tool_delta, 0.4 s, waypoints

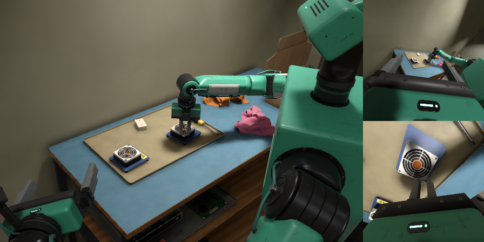R 54 792 1174, 0 100 0, 100 0 -2, 17. L -194 438 479, -4 7 100, 94 -33 6, 110. Base. Camera 853, 3 53 84, 100 -5 0

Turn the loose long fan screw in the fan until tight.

R499500500500500401500 L500500500500500500500 B500500500
